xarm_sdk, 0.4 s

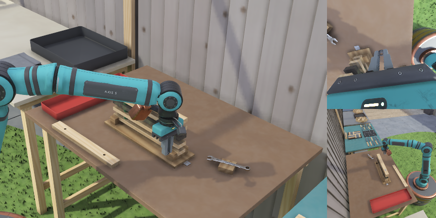R 488 -585 135, 0 0 -100, -97 23 0, 12. Camera -587 -1222 1052, 73 45 -51, 54 -84 3
arm.set_servo_cartesian([488.2, -584.5, 134.9, 179.9, 0.2, -103.3])
arm.set_gripper_position(95)

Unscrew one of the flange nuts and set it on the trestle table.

arm.set_servo_cartesian([446.7, -605.8, 44.5, 179.7, 0.1, -103.4])
arm.set_gripper_position(56)
